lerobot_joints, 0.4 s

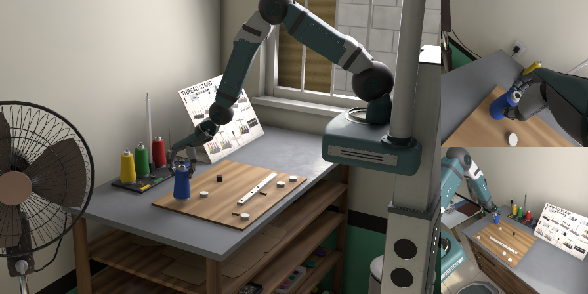R joints -12 49 111 -18 15, 601 141 113, 0 16 -99, 100 1 0, 37, tips 15 21 124, 24 73 125, 6 73 125. Torso joints 737. Base. Camera -328 1674 846, 43 -84 -34, -89 -46 0
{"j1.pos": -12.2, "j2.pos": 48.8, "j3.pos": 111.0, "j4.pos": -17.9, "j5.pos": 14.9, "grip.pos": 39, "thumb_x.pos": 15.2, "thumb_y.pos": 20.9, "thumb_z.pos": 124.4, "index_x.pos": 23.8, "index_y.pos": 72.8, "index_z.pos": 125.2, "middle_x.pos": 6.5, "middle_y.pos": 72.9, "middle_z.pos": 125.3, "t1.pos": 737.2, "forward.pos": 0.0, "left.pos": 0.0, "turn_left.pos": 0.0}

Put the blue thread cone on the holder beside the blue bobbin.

{"j1.pos": -4.2, "j2.pos": 46.6, "j3.pos": 103.8, "j4.pos": -8.5, "j5.pos": 14.6, "grip.pos": 23, "thumb_x.pos": 16.2, "thumb_y.pos": 30.8, "thumb_z.pos": 123.0, "index_x.pos": 23.5, "index_y.pos": 68.5, "index_z.pos": 125.0, "middle_x.pos": 6.4, "middle_y.pos": 68.9, "middle_z.pos": 124.5, "t1.pos": 737.2, "forward.pos": 0.1, "left.pos": 0.0, "turn_left.pos": 0.0}
